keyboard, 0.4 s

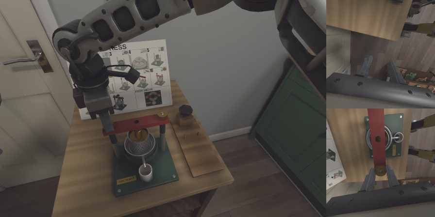R -147 311 281, 0 100 0, 41 0 -91, 29. L -360 299 162, 0 100 0, 26 0 -97, 44. Base. Camera 1317, 0 68 73, 100 0 0

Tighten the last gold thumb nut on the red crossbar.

R> e6 z15
